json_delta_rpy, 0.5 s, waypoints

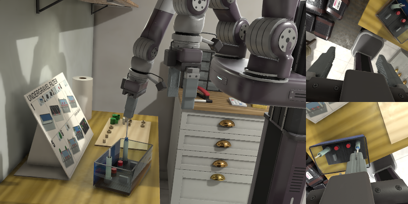R 432 50 197, 17 -6 -98, -32 -95 0, 3. L 302 302 333, -1 -1 -100, 25 -97 0, 94. Base. Camera 398 1010 519, -4 -96 -28, -100 2 9

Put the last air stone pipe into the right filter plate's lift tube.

{"right": {"position": {"x": 0.1, "y": -0.2, "z": -21.0}, "rotation": {"roll": 0.1, "pitch": -0.1, "yaw": 0.0}, "grip": 0.00}, "left": {"position": {"x": -0.1, "y": -0.1, "z": 0.0}}, "base": {"forward": 0.2, "left": 0.1, "turn_left": 0.0}}
